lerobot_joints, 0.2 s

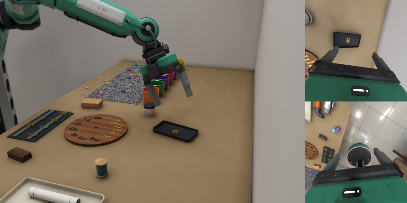R joints 109 19 -88 86 -72 100 -112, 590 -31 310, 0 0 -100, 0 -100 0, 110. L joints 110 4 117 85 89 46 40, 615 684 118, 35 30 -89, 67 58 46, 110. Torso joints 545. Camera 1361 410 444, -88 25 -39, 28 96 -1
{"right_j1.pos": 109.2, "right_j2.pos": 19.2, "right_j3.pos": -87.6, "right_j4.pos": 85.7, "right_j5.pos": -72.5, "right_j6.pos": 99.8, "right_j7.pos": -111.6, "right_grip.pos": 100, "left_j1.pos": 109.9, "left_j2.pos": 3.6, "left_j3.pos": 117.2, "left_j4.pos": 84.5, "left_j5.pos": 88.6, "left_j6.pos": 45.6, "left_j7.pos": 39.7, "left_grip.pos": 100, "t1.pos": 545.0}

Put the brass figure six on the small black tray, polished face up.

{"done": true}
